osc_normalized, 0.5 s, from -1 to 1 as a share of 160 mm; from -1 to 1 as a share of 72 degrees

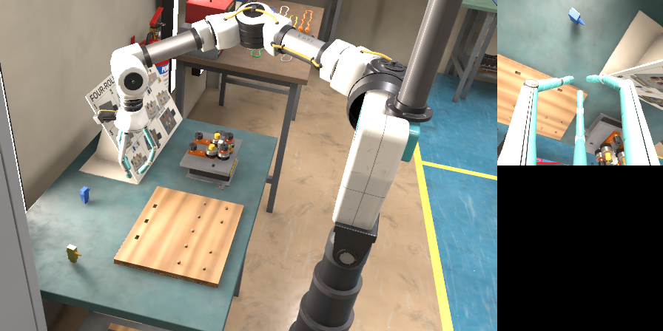R 617 -108 97, -1 0 -100, 2 -100 0, 29, tips 0 -21 199, 18 10 199, -18 10 199. Camera 86 879 918, 17 -80 -57, -95 -29 12

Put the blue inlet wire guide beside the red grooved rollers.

[0.496, 0.350, -0.108, 0.000, 0.000, -0.047, 0.67, 0.000, 0.000, 0.000, 0.000, 0.000, 0.000, 0.000, 0.000, 0.000]
